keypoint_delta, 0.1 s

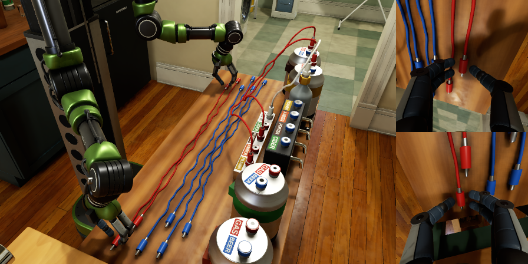R -214 713 454, 15 99 -7, 90 -16 -41, 25, tips 0 -22 145, 12 20 146, -12 21 146. L 130 712 1240, 22 97 -9, -89 24 38, 26, tips 0 22 146, 12 -21 147, -12 -21 147. Base. Camera 747, 0 63 78, 100 0 0

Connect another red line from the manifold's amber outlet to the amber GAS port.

R503512498495500503495503503t500500499i500500500m500500500 L504512498489501505497502501t500500500i500500500m500500500 B500500500
